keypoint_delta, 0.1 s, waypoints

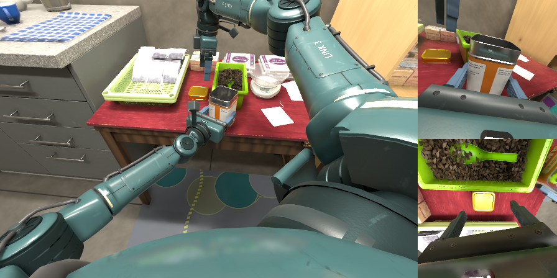R -16 305 644, -9 100 -1, 16 1 -99, 98. L 42 367 479, 52 8 85, 85 1 -52, 74. Camera 418, 0 72 69, 100 0 0

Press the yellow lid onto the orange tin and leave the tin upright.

R490505501512501503482500500 L499500500496499502506499497
